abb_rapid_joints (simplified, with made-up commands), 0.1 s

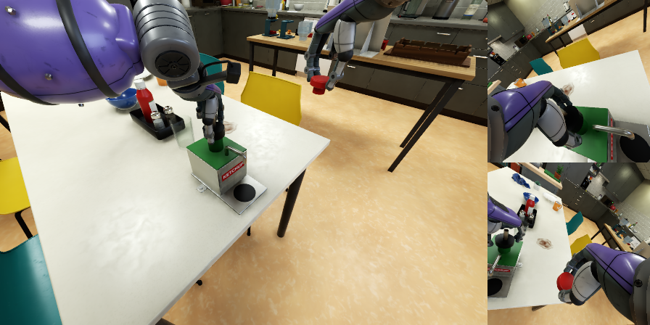R joints 148 47 -85 97 -92 78 -147, 588 -152 276, 0 0 -100, 94 34 0, 34, tips 15 22 124, 24 71 125, 6 71 125, -10 43 56. L joints 143 36 -96 107 69 -75 70, 585 72 160, 0 0 -100, -100 8 0, 59, tips 16 -10 124, 24 -83 125, 7 -84 125, -10 -41 65. Torso joints 254. Base. Head 0 43. Camera 213 1 401, 73 0 -68, 0 -100 0
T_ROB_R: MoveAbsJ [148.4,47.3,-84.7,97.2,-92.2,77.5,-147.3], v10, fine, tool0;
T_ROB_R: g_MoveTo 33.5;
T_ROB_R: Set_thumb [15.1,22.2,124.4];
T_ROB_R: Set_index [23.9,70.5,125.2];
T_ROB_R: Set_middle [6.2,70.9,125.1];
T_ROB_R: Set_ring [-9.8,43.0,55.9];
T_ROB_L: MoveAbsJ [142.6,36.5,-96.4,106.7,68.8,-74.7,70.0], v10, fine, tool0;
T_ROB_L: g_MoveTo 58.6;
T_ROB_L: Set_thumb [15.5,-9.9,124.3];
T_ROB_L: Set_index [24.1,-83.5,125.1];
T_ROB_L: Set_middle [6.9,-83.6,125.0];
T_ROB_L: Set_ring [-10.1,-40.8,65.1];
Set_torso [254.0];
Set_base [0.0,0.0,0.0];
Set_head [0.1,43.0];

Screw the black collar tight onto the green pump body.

T_ROB_R: MoveAbsJ [148.2,47.3,-84.8,97.3,-92.4,77.3,-147.2], v20, fine, tool0;
T_ROB_R: g_MoveTo 18.8;
T_ROB_R: Set_thumb [15.9,40.2,120.3];
T_ROB_R: Set_index [22.6,62.2,123.4];
T_ROB_R: Set_middle [6.6,61.3,122.3];
T_ROB_R: Set_ring [-9.8,43.1,56.0];
T_ROB_L: MoveAbsJ [144.1,27.4,-98.6,102.3,68.4,-91.4,98.2], v400, fine, tool0;
T_ROB_L: g_MoveTo 59.0;
T_ROB_L: Set_thumb [15.4,-9.3,124.2];
T_ROB_L: Set_index [24.1,-83.3,125.1];
T_ROB_L: Set_middle [6.9,-83.7,125.0];
T_ROB_L: Set_ring [-10.2,-41.3,64.9];
Set_torso [255.6];
Set_base [0.0,0.1,0.0];
